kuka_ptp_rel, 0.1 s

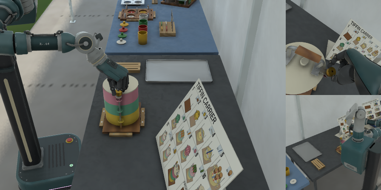R joints 96 110 -103 111 65 -51 34, 383 -534 199, 0 0 -100, 91 -41 -1, 3, tips 1 33 125, 28 58 125, 6 45 69, -10 42 61, -21 41 56. Torso joints 771. Base. Camera 250 -1507 867, 18 80 -58, 97 -23 -1

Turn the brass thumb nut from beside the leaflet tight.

GRIP(0.0)
SET_thumb({thumb_x 1.7, thumb_y 0.2, thumb_z -0.8})
SET_index({index_x -1.3, index_y 0.4, index_z -0.2})
